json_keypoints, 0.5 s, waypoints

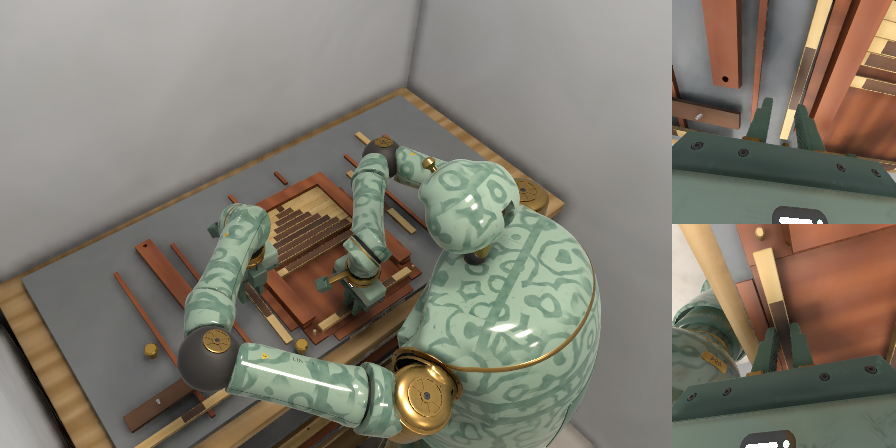R 334 9 50, 8 -2 -100, 93 -35 9, 17. L 513 126 98, 0 0 -100, -37 -93 -1, 30. Base. Camera 41 663 1137, 31 -58 -76, -85 -52 5
{"right": {"points": [323.5, 11.8, 169.8, 316.2, 15.6, 48.6, 351.1, 2.7, 51.8]}, "left": {"points": [512.0, 125.4, 218.4, 503.3, 102.8, 98.3, 521.9, 149.2, 98.6]}, "base": [0.0, 0.0, 0.000]}

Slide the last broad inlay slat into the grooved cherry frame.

{"right": {"points": [362.8, -3.5, 159.2, 358.5, -1.2, 38.2, 388.9, -12.7, 41.3]}, "left": {"points": [512.2, 124.1, 218.4, 503.4, 101.8, 98.2, 522.2, 148.2, 98.6]}, "base": [0.1, -0.2, 0.001]}
